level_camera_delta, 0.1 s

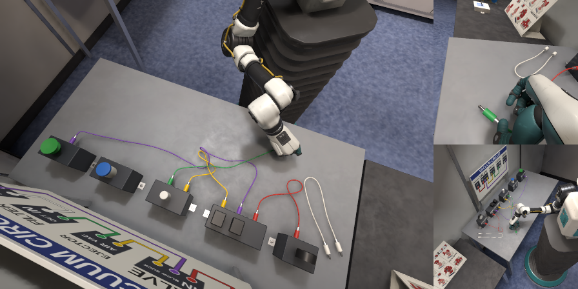R 263 681 256, 29 94 20, 57 0 -82, 13, tips 18 27 107, 17 67 108, 6 44 74, -10 40 66, -21 39 59. Base. Camera 718, 0 94 35, 100 0 0

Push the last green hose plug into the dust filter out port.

R515522510500503501501t500499500i500501500m500501500r500500500l500500500 B500500500
